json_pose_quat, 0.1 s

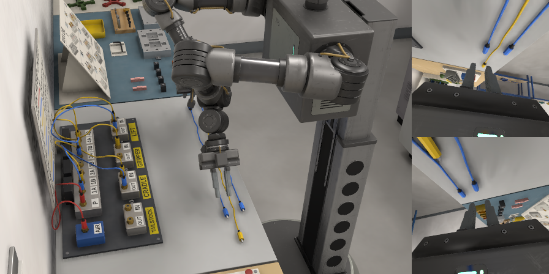R 343 -340 71, -1 -62 -78, 100 -2 0, 21. L 357 211 74, 1 65 -76, -100 1 0, 21. Base. Camera 686 1341 1135, -19 -78 -59, -97 23 1
{"right": {"position": [0.343, -0.340, 0.071], "rotation": [0.231, 0.676, 0.659, -0.234], "gripper": 0.021}, "left": {"position": [0.357, 0.211, 0.074], "rotation": [0.247, -0.659, 0.668, 0.242], "gripper": 0.021}, "base": [0.000, 0.000, 0.000]}

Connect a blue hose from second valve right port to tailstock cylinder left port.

{"right": {"position": [0.339, -0.341, 0.058], "rotation": [0.232, 0.675, 0.659, -0.237]}, "left": {"position": [0.350, 0.218, 0.060], "rotation": [0.247, -0.656, 0.670, 0.244]}}
